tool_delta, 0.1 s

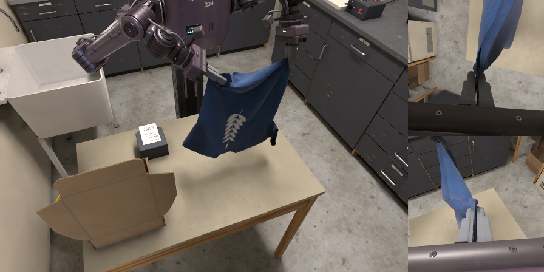R 55 498 685, 82 57 0, 0 0 -100, 3. L 280 502 765, 10 92 -38, -32 40 86, 3. Base. Camera 1759, 0 74 67, 100 0 0

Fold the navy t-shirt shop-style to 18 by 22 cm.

R491476493503494497502 L499525494495500500497 B500500500
